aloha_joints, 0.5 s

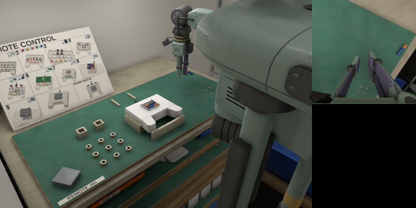R joints 71 108 -85 95 -74 93 -4, 717 -195 80, 3 -5 -100, 49 -87 5, 22. Torso joints 582. Base. Camera -83 432 551, 72 -44 -53, -53 -85 -1
[1.231, 1.892, -1.489, 1.661, -1.297, 1.616, -0.064, 0.18, 0.582, 0.000, 0.000, 0.000]

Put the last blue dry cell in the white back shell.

[1.068, 1.836, -1.617, 1.147, -1.320, 1.633, 0.074, 0.18, 0.582, 0.000, 0.000, 0.000]
